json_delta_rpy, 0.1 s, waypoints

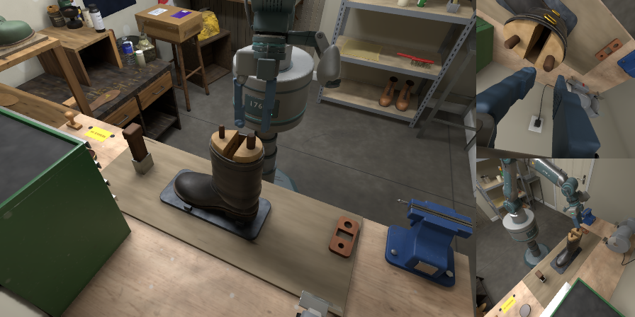R 645 117 1253, 38 8 -92, -18 98 1, 35. Base. Camera 1098 219 1627, -66 -22 -72, -33 94 1

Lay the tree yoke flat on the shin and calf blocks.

{"arm": {"position": {"x": -2.5, "y": 35.8, "z": 32.3}, "rotation": {"roll": -0.4, "pitch": 3.2, "yaw": 10.5}, "grip": 0.46}, "base": {"forward": 0.1, "left": 0.2, "turn_left": 0.0}}
